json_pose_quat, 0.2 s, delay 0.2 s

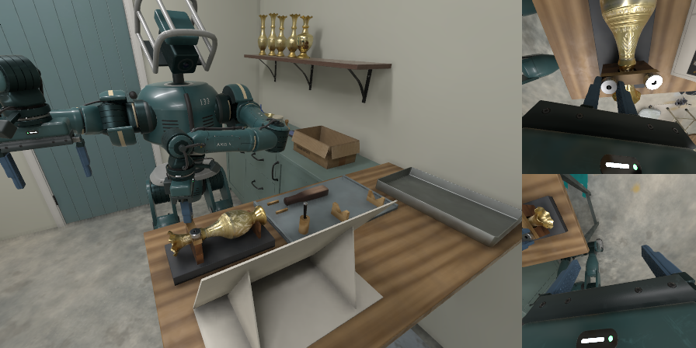R 349 -350 1117, 0 0 -100, 0 -100 0, 110. L 404 -93 963, 0 0 -100, 95 -31 0, 27. Base. Camera 978 -179 1379, -78 42 -46, 47 88 2
{"right": {"position": [0.349, -0.350, 1.117], "rotation": [0.000, -1.000, 0.000, 0.000], "gripper": 0.110}, "left": {"position": [0.404, -0.093, 0.963], "rotation": [0.001, -0.809, -0.588, 0.001], "gripper": 0.027}, "base": [0.000, 0.000, 0.000]}

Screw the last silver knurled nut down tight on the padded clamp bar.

{"left": {"rotation": [0.001, -0.853, -0.523, 0.001], "gripper": 0.001}}
